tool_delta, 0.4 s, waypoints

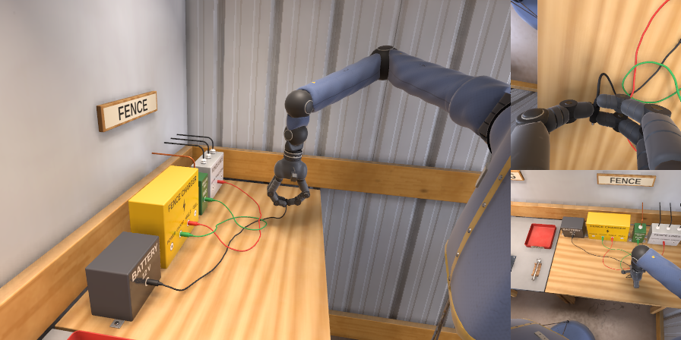R 136 519 1079, -3 100 7, -100 -3 2, 3, tips 0 -15 157, 15 10 159, -15 12 160. Base. Camera 595, 2 34 94, 100 -5 0

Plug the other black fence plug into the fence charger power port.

R591497496498502456497t500521485i500483489m500479488 B500500500
